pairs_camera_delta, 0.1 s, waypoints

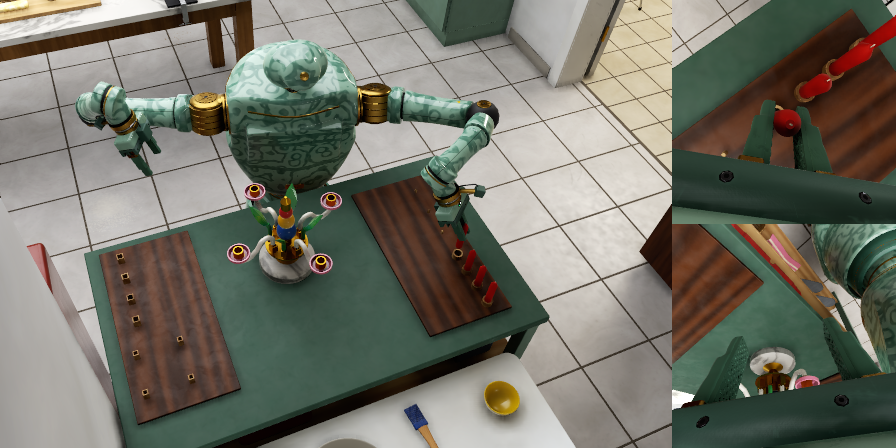R -487 -168 1735, 30 62 72, 11 -78 62, 70. L 346 24 1785, 40 73 56, -45 69 -57, 18. Base. Camera 1509, 4 -63 -78

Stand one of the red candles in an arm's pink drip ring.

R: position x=+0 y=+0 z=+0 rotation rx=+0.1 ry=-0.2 rz=-0.2 | L: position x=-26 y=-20 z=-34 rotation rx=-0.2 ry=+2.8 rz=+3.5 grip=-9 | base forward=+0 left=+0 turn_left=+0.0
